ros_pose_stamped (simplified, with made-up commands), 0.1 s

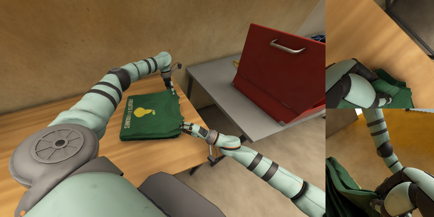R 378 134 84, -3 82 -57, -3 57 82, 0, tips 14 35 103, 17 48 105, 3 47 105. L 568 292 83, -47 -67 -58, -33 -47 82, 2, tips 13 -28 105, 19 -42 105, 3 -43 106. Base. Head 33 44. Camera 132 46 556, 50 39 -77, 54 -84 -7
right_pose: {position: {x: 0.3783, y: 0.1345, z: 0.0836}, orientation: {x: 0.018, y: -0.885, z: -0.466, w: 0.006}}
right_gripper: {position: 0.0000}
right_thumb: {thumb_x: 0.0136, thumb_y: 0.0349, thumb_z: 0.1026}
right_index: {index_x: 0.0170, index_y: 0.0477, index_z: 0.1050}
right_middle: {middle_x: 0.0033, middle_y: 0.0470, middle_z: 0.1047}
left_pose: {position: {x: 0.5684, y: 0.2925, z: 0.0832}, orientation: {x: 0.846, y: -0.269, z: -0.141, w: 0.439}}
left_gripper: {position: 0.0018}
left_thumb: {thumb_x: 0.0129, thumb_y: -0.0281, thumb_z: 0.1050}
left_index: {index_x: 0.0186, index_y: -0.0418, index_z: 0.1054}
left_middle: {middle_x: 0.0028, middle_y: -0.0431, middle_z: 0.1057}
base: {forward: 0.0000, left: 0.0000, turn_left: 0.000}
head: {pan: 0.575, tilt: 0.767}

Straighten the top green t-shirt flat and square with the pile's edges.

right_pose: {position: {x: 0.3754, y: 0.1316, z: 0.0840}, orientation: {x: 0.011, y: -0.885, z: -0.466, w: 0.003}}
right_thumb: {thumb_x: 0.0155, thumb_y: 0.0533, thumb_z: 0.0940}
right_index: {index_x: 0.0167, index_y: 0.0329, index_z: 0.0987}
right_middle: {middle_x: 0.0037, middle_y: 0.0402, middle_z: 0.1015}
left_pose: {position: {x: 0.5690, y: 0.2934, z: 0.0833}, orientation: {x: 0.848, y: -0.261, z: -0.137, w: 0.441}}
left_gripper: {position: 0.0000}
left_thumb: {thumb_x: 0.0157, thumb_y: -0.0555, thumb_z: 0.0928}
left_index: {index_x: 0.0154, index_y: -0.0243, index_z: 0.0965}
left_middle: {middle_x: 0.0039, middle_y: -0.0343, middle_z: 0.1011}
head: {pan: 0.574, tilt: 0.767}
